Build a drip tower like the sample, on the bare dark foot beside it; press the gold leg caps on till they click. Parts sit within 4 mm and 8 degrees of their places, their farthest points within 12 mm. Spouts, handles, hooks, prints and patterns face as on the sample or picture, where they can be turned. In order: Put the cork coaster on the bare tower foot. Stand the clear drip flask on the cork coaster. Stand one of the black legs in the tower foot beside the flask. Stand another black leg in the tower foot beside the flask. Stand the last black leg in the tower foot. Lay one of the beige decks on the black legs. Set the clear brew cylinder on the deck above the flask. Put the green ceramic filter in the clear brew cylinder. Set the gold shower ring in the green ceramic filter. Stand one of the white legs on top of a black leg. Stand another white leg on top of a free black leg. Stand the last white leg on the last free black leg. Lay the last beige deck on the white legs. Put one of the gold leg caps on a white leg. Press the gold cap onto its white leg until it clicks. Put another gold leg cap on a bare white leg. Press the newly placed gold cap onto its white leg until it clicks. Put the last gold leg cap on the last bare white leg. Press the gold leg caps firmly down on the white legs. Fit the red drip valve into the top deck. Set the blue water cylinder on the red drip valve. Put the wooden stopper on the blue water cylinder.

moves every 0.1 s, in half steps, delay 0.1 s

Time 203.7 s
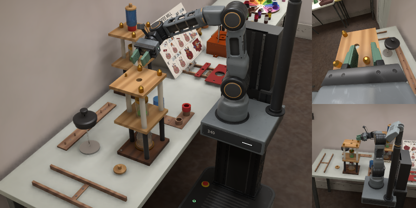C534 R473691610453532418413502550036e572649624

R495486489531498483500
R495486489532500481500
R495484489532500481500
R494484491531500483500
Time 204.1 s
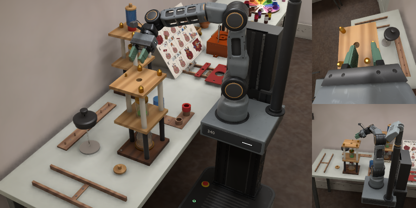C534 R472688608460558429413502550036e573649623

R493484493531498483500
R496484495531498483500
R497484498530500484500
R504490505530500484500
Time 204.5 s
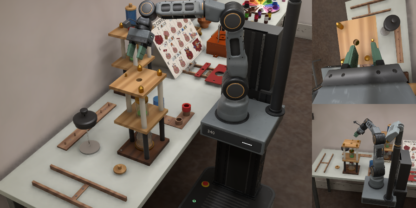C534 R470684607470578445413502550036e570649623

R509504516531500483500
R511514522530500484500
R511518522531498483500
R512522518531498483500
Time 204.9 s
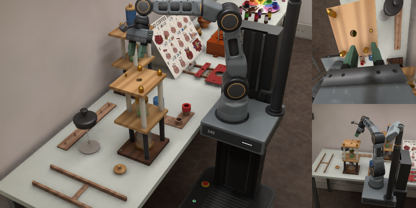C534 R472685610481592465413502550036e566650622

R510526514531500483500
R510526510531500483500
R505524506531500483500
R502522504527500485500
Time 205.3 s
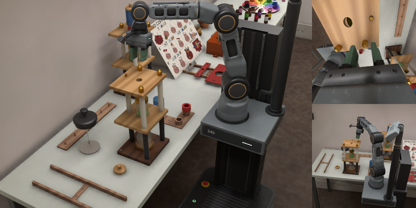C534 R475690613495599488413501550036e562651621

R502516501518500488500
R503508502510500492500
R502504501
hold
